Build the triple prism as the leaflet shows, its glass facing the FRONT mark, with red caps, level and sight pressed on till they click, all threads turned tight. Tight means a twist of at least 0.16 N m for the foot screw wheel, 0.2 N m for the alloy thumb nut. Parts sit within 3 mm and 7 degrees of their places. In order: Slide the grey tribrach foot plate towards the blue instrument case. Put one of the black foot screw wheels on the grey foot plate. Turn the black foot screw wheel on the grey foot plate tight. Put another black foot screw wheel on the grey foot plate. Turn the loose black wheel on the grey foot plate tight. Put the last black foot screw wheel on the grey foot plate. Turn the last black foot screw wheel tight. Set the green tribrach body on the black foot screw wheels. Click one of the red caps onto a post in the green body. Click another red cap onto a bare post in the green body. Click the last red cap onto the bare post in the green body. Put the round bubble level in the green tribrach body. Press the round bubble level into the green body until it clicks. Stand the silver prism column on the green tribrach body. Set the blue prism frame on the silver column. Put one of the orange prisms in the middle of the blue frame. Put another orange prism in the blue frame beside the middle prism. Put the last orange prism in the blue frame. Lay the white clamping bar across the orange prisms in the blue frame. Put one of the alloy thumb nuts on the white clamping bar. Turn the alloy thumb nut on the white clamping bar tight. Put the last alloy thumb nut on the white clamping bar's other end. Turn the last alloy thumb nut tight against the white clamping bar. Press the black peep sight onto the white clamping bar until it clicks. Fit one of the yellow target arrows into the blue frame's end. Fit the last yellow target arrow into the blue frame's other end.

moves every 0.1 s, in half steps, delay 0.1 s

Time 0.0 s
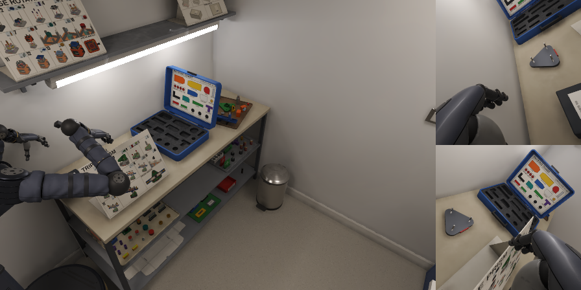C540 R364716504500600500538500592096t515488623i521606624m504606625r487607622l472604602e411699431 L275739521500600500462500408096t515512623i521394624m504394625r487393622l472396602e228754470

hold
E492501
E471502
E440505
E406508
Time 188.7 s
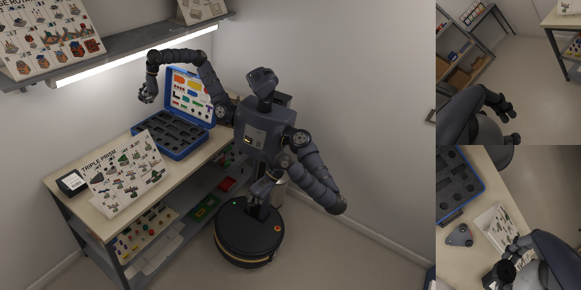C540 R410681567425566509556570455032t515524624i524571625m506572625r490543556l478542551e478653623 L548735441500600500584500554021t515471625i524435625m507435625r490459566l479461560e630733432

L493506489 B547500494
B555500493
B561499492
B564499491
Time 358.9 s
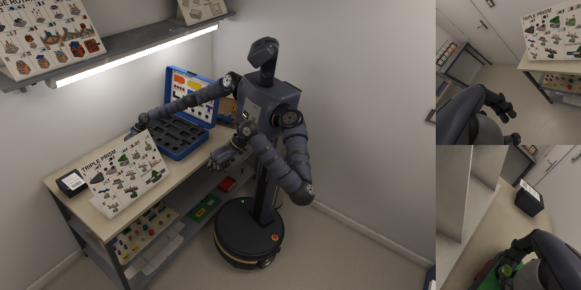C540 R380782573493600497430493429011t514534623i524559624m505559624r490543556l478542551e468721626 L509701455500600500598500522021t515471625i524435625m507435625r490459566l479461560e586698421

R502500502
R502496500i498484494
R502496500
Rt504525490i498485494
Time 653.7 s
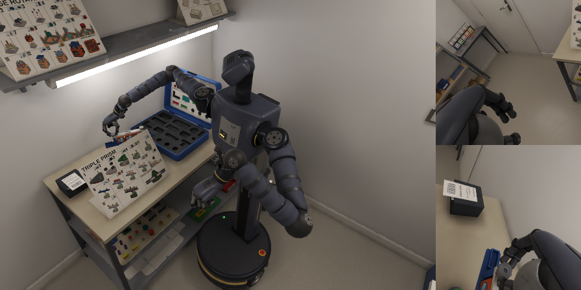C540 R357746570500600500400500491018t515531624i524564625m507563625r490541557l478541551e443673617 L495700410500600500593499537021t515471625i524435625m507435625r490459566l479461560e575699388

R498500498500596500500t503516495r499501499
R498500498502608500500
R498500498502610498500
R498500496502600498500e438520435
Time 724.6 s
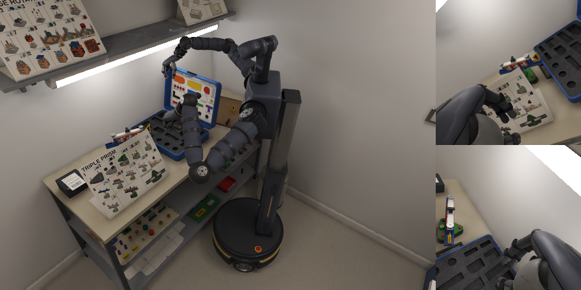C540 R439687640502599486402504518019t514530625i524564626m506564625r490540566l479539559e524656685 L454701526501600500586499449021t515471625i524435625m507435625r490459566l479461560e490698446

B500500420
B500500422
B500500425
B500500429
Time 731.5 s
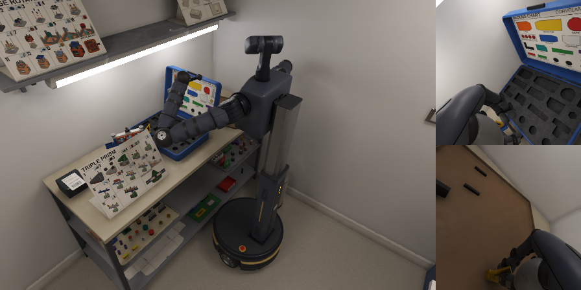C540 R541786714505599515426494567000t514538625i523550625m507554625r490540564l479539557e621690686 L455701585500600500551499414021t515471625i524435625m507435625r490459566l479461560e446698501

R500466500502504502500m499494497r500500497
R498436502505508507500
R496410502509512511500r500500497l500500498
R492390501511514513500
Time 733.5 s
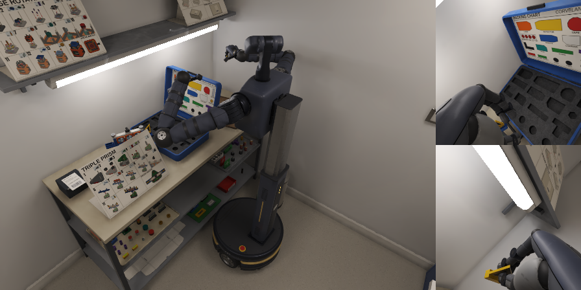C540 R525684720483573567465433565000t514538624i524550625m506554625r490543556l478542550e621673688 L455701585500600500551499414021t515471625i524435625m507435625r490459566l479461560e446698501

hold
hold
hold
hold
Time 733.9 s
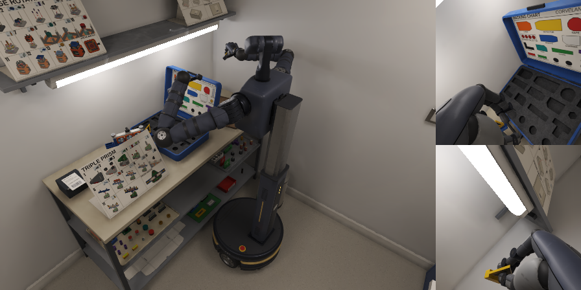C540 R524681720483571568466431564000t514538624i524550625m506554625r490543556l478542550e620672688 L455701585500600500551499414021t515471625i524435625m507435625r490459566l479461560e446698501

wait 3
B500500501
Rt505517494 B500500506
B500500513
B500500521
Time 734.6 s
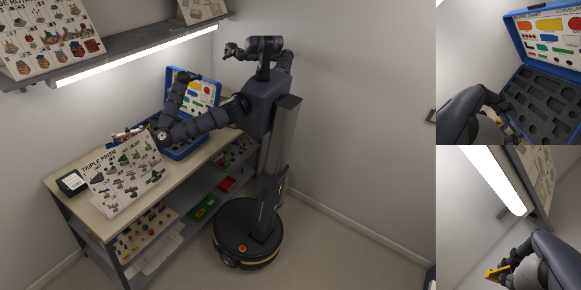C540 R523681719482571568466431563000t515538624i524550625m506554625r490543556l478542550e620673688 L455701584500600499552499415021t515471625i524435625m507435625r490459566l479461560e446698501

R498500498 B500500527
R496500497 L498500498 B500500534
B500500540
L500500498 B500500547
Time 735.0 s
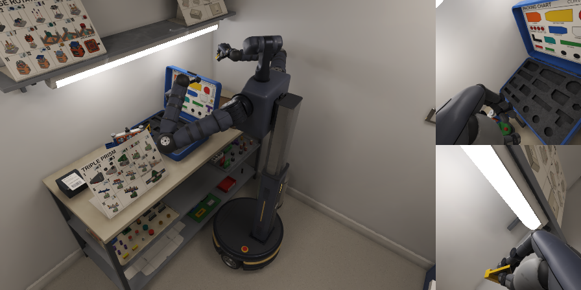C540 R506682713475571566459431560000t515538625i524550626m506554625r490543556l478542550e605673693 L452701572500600500561499421021t515471625i524435625m507435625r490459566l479461560e453698487

B500500552
B500500557
L499500498 B500500562
R499500497 B500500567
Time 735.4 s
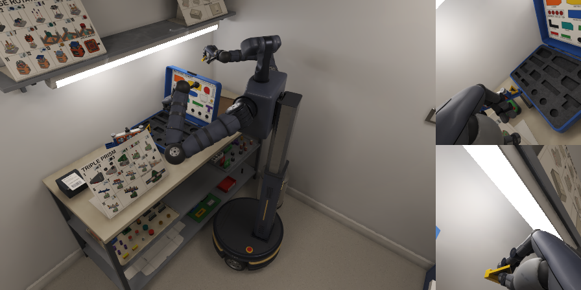C540 R480682700465571561450431552000t515538625i524550626m506554625r490543556l478542550e581673697 L451701551500600500573499432021t515471625i524435625m507435625r490459566l479461560e466698468

R499500497500498500500 L501500498 B500500571
B500500575
B500500578
B500500581
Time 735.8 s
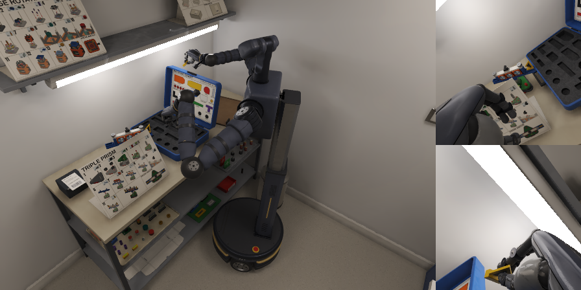C540 R451682676452571551439431539000t515538625i524550626m506554625r490543556l478542550e550673695 L455701525501600500586499450021t515471625i524435625m507435625r490459566l479461560e488698447

L501500498 B500500583
B500500585
B500500586
R501498499 B500500586
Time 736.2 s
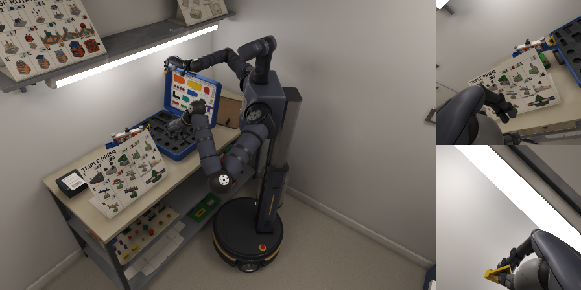C540 R427682647442571539432431525000t515538625i524550626m506554625r490543556l478542550e524673689 L464701500501600500595499470021t515471625i524435625m507435625r490459566l479461560e510698433

B500500586
B500500585
B500500584
B500500583
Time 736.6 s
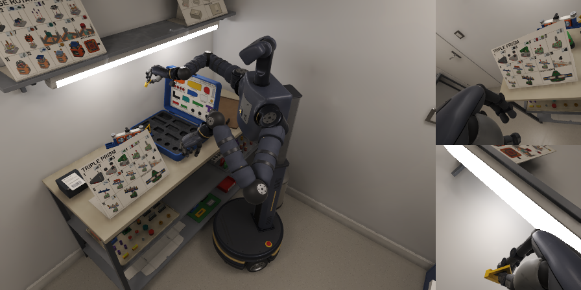C540 R407682602433571521428431505000t515538625i524550626m506554625r490543556l478542550e485673667 L484701472501600500600499498021t515471625i524435625m507435625r490459566l479461560e551698420

B500500580
B500500577
B500500573
B500500570
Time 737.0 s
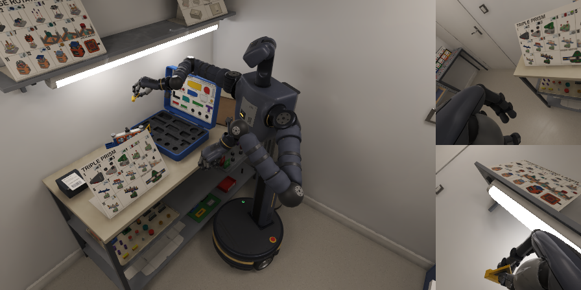C540 R401682563430571505429431488000t515538624i524550626m506554625r490543556l478542550e461673644 L506701454500600500598499521021t515471625i524435625m507435625r490459566l479461560e583698419

B500500565
R500500502 B500500560
B500500554
B500500549
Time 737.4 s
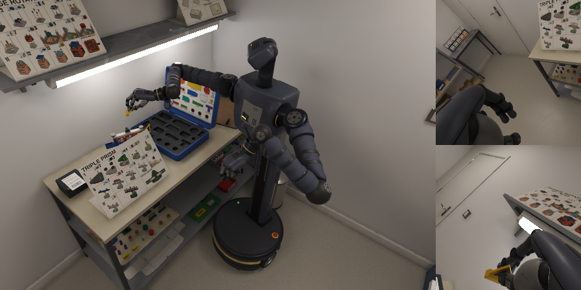C540 R402682532430571493432431475000t515538624i524550626m506554625r490543556l478542550e447673623 L525701444500600500592499538021t515471625i524435625m507435625r490459566l479461560e607698424

Ri499498499 B500500543
R500500502 L498498502 B500500537
B500500531
R498500502 B500500524
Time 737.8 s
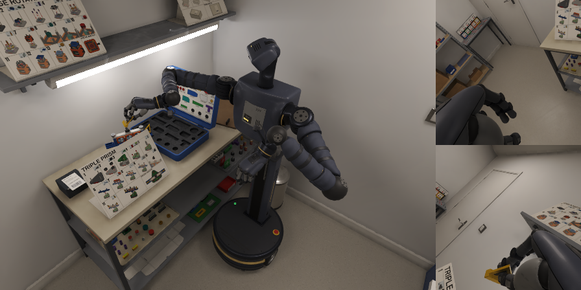C540 R406682513431571485435431468000t515538624i523550626m506554625r490543556l478542550e440673608 L538700440500600500587500549021t515471625i524435625m507435625r490459566l479461560e622697429

B500500517
R500500504 L498500502 B500500510
R500500504 B502500504
B513500500
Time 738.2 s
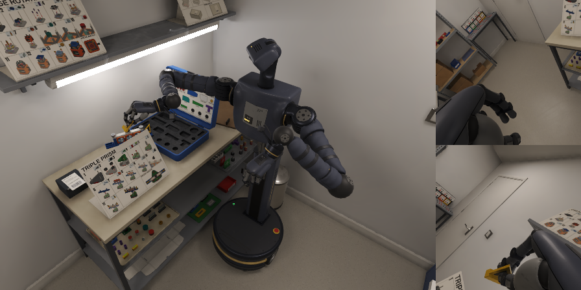C540 R407682508432571482437431466000t515538624i523550626m506554625r490543556l478542550e438673604 L542700439500600500586500552021t515471625i524435625m507435625r490459566l479461560e626698430

R498500500 B528500499
B540500499
B543500500
B537500500
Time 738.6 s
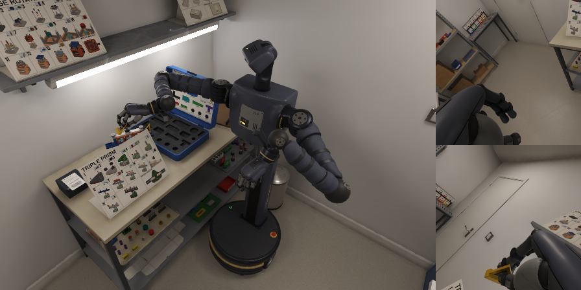C540 R398682496432571482437431466000t515538624i523550626m506554625r490543556l478542550e429673593 L532701427500600500586500552021t515471625i524435625m507435625r490459566l479461560e617698419

R502498502500502500500 B521500500
hold
hold
hold
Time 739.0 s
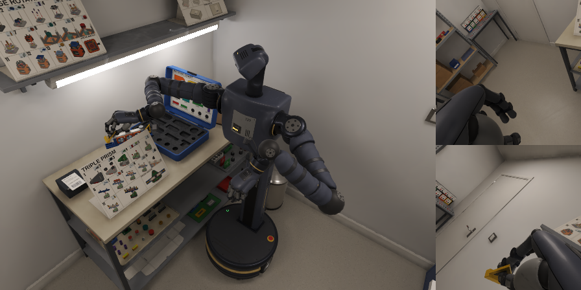C540 R393682491432571483436431466000t515538624i523551626m506554625r490543556l478542550e426673589 L528701422501600501586499552021t515471625i524435625m507435625r490459566l479461560e613697414

hold
hold
hold
hold
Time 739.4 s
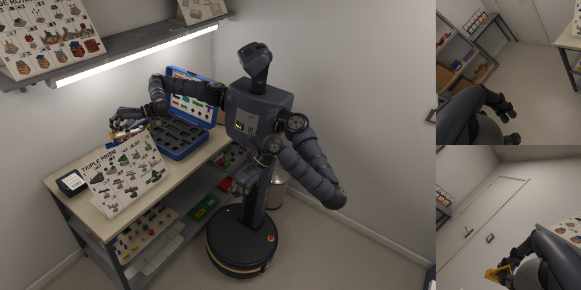C540 R394682492432571483436431466000t515538624i523551626m506554625r490543556l478542550e426673588 L529701423501600500586499552021t515471625i524435625m507435625r490459566l479461560e613698415

hold
hold
R503498508
R487512509501506492500
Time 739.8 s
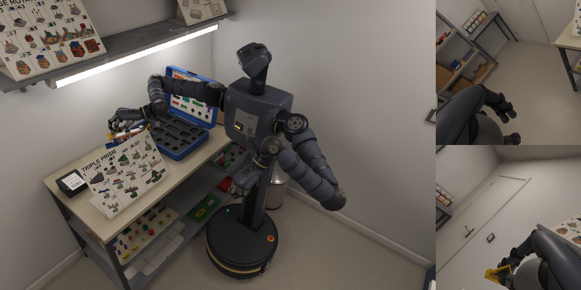C540 R395681493432571483436431466000t515538624i523551626m506554625r490543556l478542550e426673588 L530700424500600500586500552021t515471625i524435625m507435625r490459566l479461560e613698415

R470526517502514484500
R454540539501524474500
R443552562502534466500i500499499
R438556576500540464500
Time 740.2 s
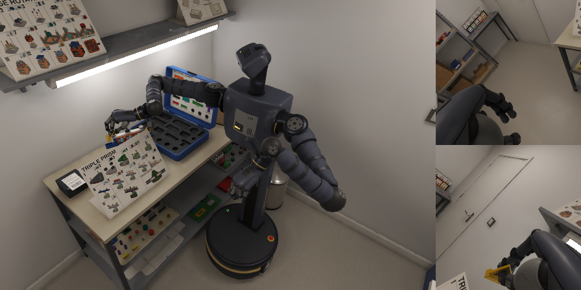C540 R386690501444583494420444478000t515538624i523551626m506554625r490543556l478542550e426673591 L529701423500600500586499552021t515471625i524435625m507435625r490459566l479461560e613698415

R438556576500542466500
R443554566499540470500
R447550559499536474500
R454542553498532480500
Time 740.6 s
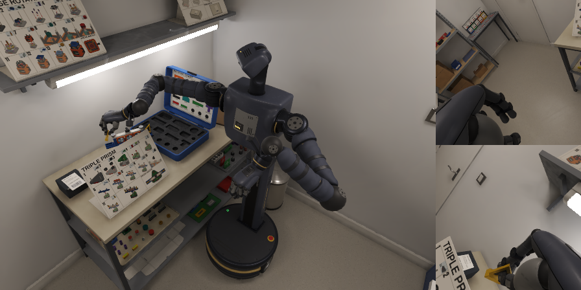C540 R374702516465593506407464504000t515538624i524551626m506554625r490543556l478542550e427674592 L529701423500600500586499552021t515471625i524435625m507435625r490459566l479461560e613698415

R460536552498530484500
R462534550498528486500
R463534548497528488500e498498500
R463534546497528490500e496496496
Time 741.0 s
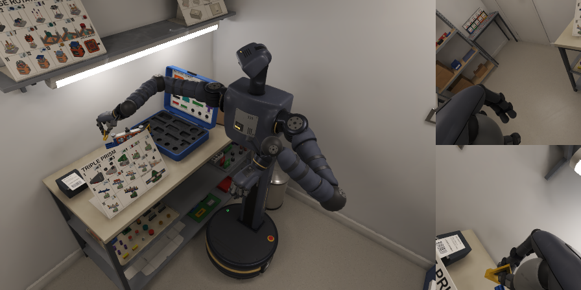C540 R366710527478597511406476525000t515538624i524551626m506554625r490543556l478542550e427675593 L529700423500600500586500552021t515471625i524435625m507435625r490459566l479461560e613697415

R463530544497528490500
R463532546497530492500
R460534550497532492500
R460536554497532492500
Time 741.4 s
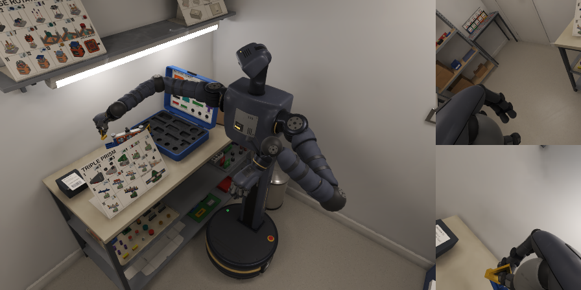C540 R358718538487598512413483546000t515538624i524551626m506554625r490543556l478542550e427676591 L529701423500600500586499552021t515471625i524435625m507435625r490459566l479461560e613698415

R460538556499534494500
R464540558498534496500
R468538557496534496500
R472536553496530496500
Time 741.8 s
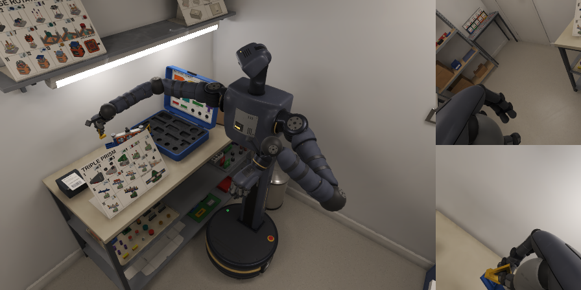C540 R351726550495599512426488567000t515538624i524551626m506554625r490543556l478542550e426678588 L529701423500600500586499552021t515471625i524435625m507435625r490459566l479461560e613698415

R479536548498526496500
R486536541498524496500
R490534533498520496500
R493534525500516496500
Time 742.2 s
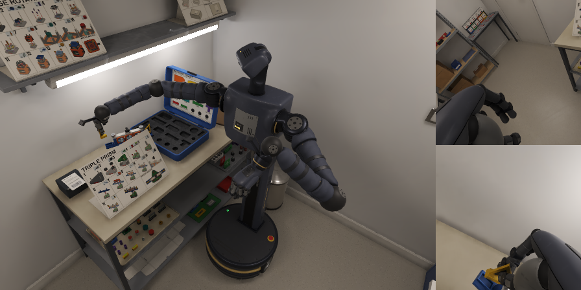C540 R347734559501599511439492579000t515538624i524551626m506554625r490543556l478542550e425680585 L529700423500600500586499552021t515471625i524435625m507435625r490459566l479461560e613698415

R497536524502514496500
R502540520502512496500
R504540517501510494500t503517493
R507540513501508494500e497504488
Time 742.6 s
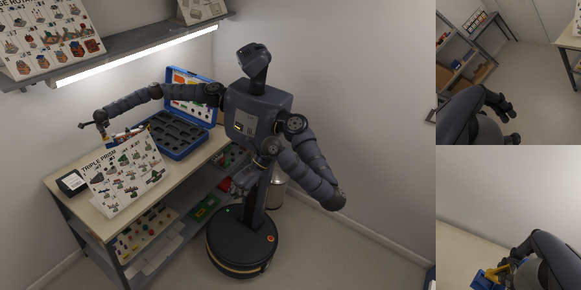C540 R347742563506599511446493584000t515538624i524551626m506554625r490543556l478542550e424683582 L529701423500600500586499552021t515471625i524435625m507435625r490459566l479461560e613698415

R507536509503506494500e498506486 L500500500
R506522505502504496500
hold
hold
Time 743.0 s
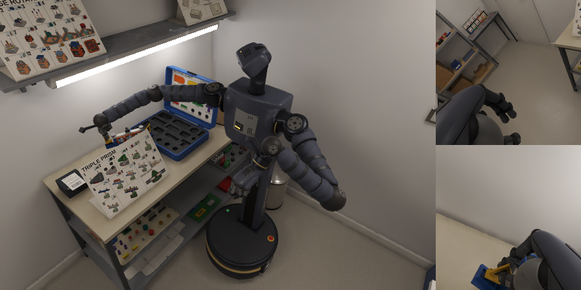C540 R349748565509599512449494586000t515538624i524551626m506554625r490543556l478542550e424684580 L529701423500600500586499552021t515471625i524435625m507435625r490459566l479461560e613697415

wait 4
R500498500
hold
hold
R500500500
R500500500500502500500
R500504498498510502500
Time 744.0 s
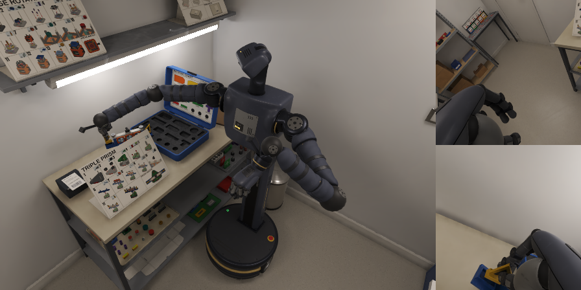C540 R348747565509599512449494586000t515538624i524551626m506554625r490543556l478542550e424684580 L529701423500600500586499552021t515471625i524435625m507435625r490459566l479461560e613698415

R500508498498518504500
R500510498498518504500
R500508500498514504500
R500510500
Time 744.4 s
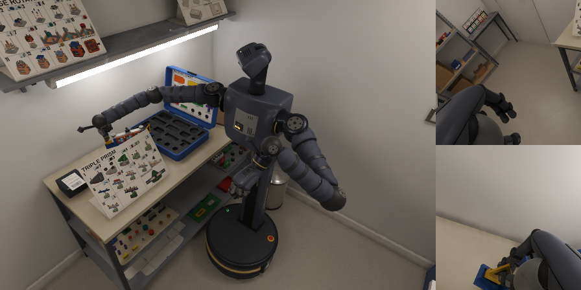C540 R348749564508599510459494591000t515538624i524551626m506554625r490543556l478542550e423685577 L529701423500600500586499552021t515471625i524435625m507435625r490459566l479461560e613698415

R500510500500502502500
R500512500
R500512502
hold
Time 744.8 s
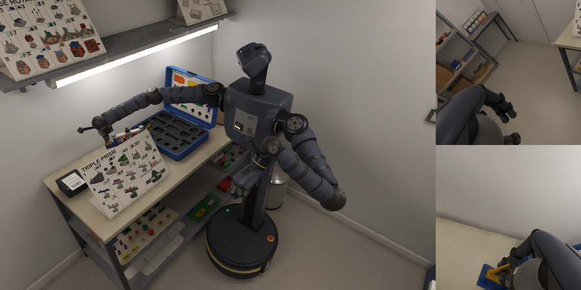C540 R348751564507599509461494592000t515539624i524551626m506554625r490543556l478542550e423686576 L529701423500600500586499552021t515471625i524435625m507435625r490459566l479461560e613697415

hold
hold
Rt502508498m500497499
Rt499500500i500501500m500499500
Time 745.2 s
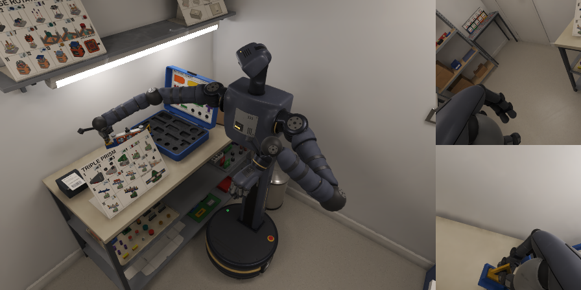C540 R348752564507599509461494592000t515538624i524551626m506554625r490543556l478542550e423686576 L529701423500600500586499552021t515471625i524435625m507435625r490459566l479461560e613698415

Rt500499500i500502501m500502500
Rt500498500i500504501m500503500
Rt501498500i501508502m500505500
Rt501495499i500511500m500506500r500499502l500499501
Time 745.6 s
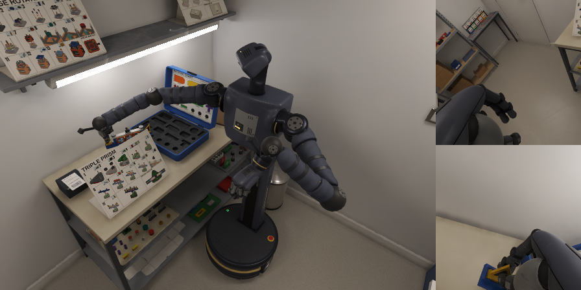C540 R348752564507599509461494592004t515535625i523552626m506556625r490543556l478542550e423686576 L529701423500600500586499552021t515471625i524435625m507435625r490459566l479461560e613698415

Ri500509500m500504500r500500504l500498505
Rt500499500i500508500r500499504l500499504
Ri500502499r500498506l501498504
Ri500499499r500498505l501499504
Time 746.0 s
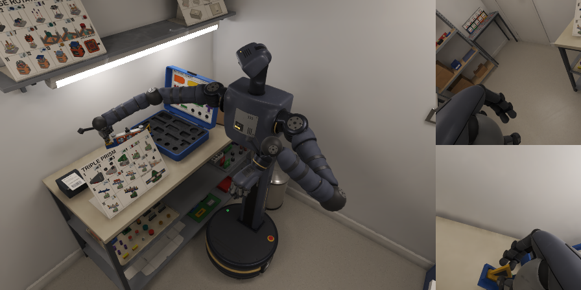C540 R348752564507599509461494592015t515532624i524563627m506561625r490542560l478540554e423686576 L529701423500600500586499552021t515471625i524435625m507435625r490459566l479461560e613698415

Rr500499504l501499504
hold
Rr500500502
Rl500500501
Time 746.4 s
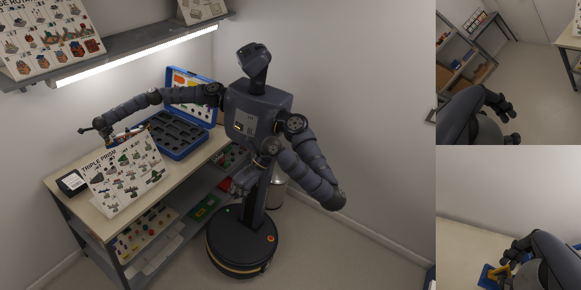C540 R348752564507599509461494592013t515533625i523561626m506561625r490541565l479539559e423686576 L529701423500600500586499552021t515471625i524435625m507435625r490459566l479461560e613698415

R500490500
R500474500
R500454498
R502440496500502498500
R507432491498500498500t500492500i500508500m500508500
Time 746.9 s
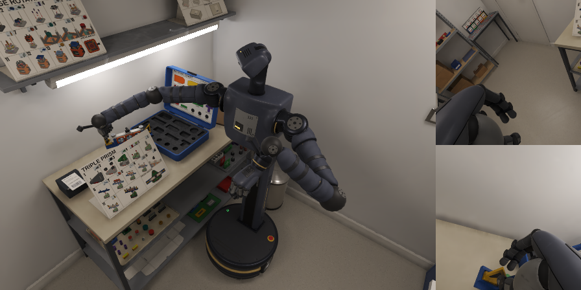C540 R348747564507599509461494592013t515533625i523561626m506561625r490541566l479539559e423685577 L529701423500600500586499552021t515471625i524435625m507435625r490459566l479461560e613698415

R514432483498496500500t500484500i500516500m500516500
R516444482498494502500t500476500i500523500m500523500
R514460483498494502500t500473500i500526500m500526500
R513472487t500473500i500527500m500527500
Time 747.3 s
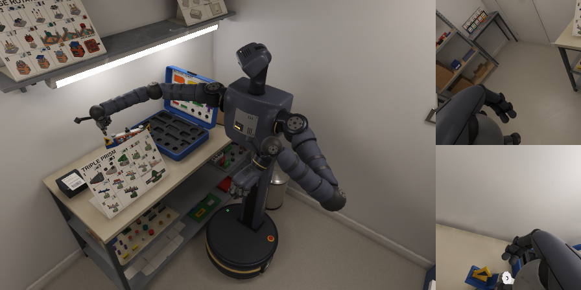C540 R351732561506599508459495591050t515515625i524580626m506580626r490541566l479539559e424679582 L529701423500600500586499552021t515471625i524435625m507435625r490459566l479461560e613698415

R516476486500502500500t500478498i500521498m500522499
R516476486500504498500m500514500
R515476488502506498500i500504499m500506500e498484496
R513482491e498490496
